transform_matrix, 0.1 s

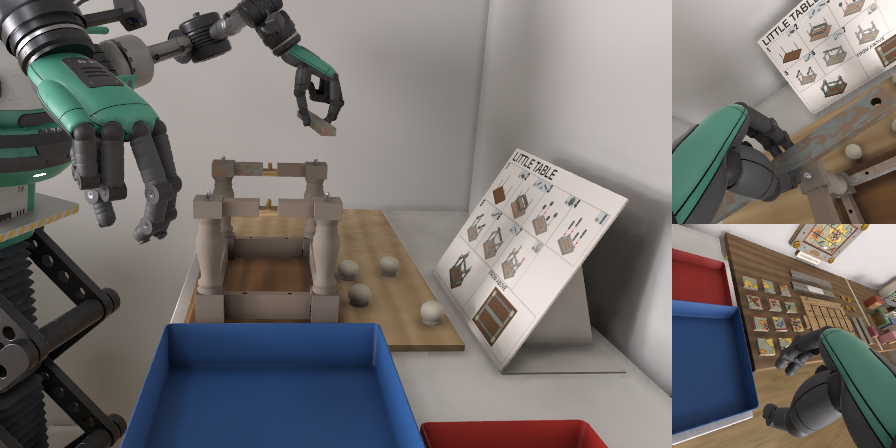R 535 -440 307, 1 1 -100, 94 -34 1, 42, tips 16 19 124, 24 75 126, 7 75 126, -10 40 66, -21 39 60. L 497 267 314, 0 1 -100, -91 -41 0, 21, tips 15 -31 125, 22 -66 127, 3 -66 127, -10 -40 66, -22 -39 60. Base. Camera 833 -912 459, -23 93 -27, 97 25 4
right matrix: 0.335 0.942 0.009 0.535 0.942 -0.335 0.007 -0.440 0.010 0.006 -1.000 0.307; gripper: 0.042; thumb: 0.016 0.019 0.124; index: 0.024 0.075 0.126; middle: 0.007 0.075 0.126; ring: -0.010 0.040 0.066; little: -0.021 0.039 0.060
left matrix: 0.406 -0.914 0.000 0.497 -0.914 -0.406 0.011 0.267 -0.010 -0.004 -1.000 0.314; gripper: 0.021; thumb: 0.015 -0.031 0.125; index: 0.022 -0.066 0.127; middle: 0.003 -0.066 0.127; ring: -0.010 -0.040 0.066; little: -0.022 -0.039 0.060
base: 0.000 0.000 0.000

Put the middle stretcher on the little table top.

right matrix: 0.335 0.942 0.009 0.535 0.942 -0.335 0.008 -0.440 0.010 0.006 -1.000 0.306; little: -0.021 0.039 0.059
left matrix: 0.382 -0.924 0.000 0.490 -0.924 -0.382 0.011 0.214 -0.010 -0.004 -1.000 0.304; gripper: 0.006; thumb: 0.016 -0.048 0.120; index: 0.022 -0.058 0.125; middle: 0.004 -0.057 0.124; ring: -0.010 -0.040 0.067; little: -0.021 -0.039 0.060
